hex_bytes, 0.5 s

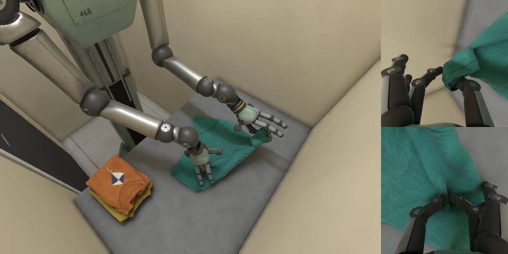R 64 761 324, 35 94 -4, -9 -1 -100, 0, tips 0 -4 145, 23 78 145, 0 13 146, -23 87 142. L 292 624 394, 71 52 -48, -43 85 29, 0, tips 0 8 146, 23 -78 145, 0 -9 149, -23 -78 145. Base. Camera 785, -1 82 57, 100 2 0

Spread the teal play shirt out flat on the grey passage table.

91491860B7628CB5E6FFF800800800800800800800800800800800800800800800800800800FFF800800800800800800800800800800800800800800800
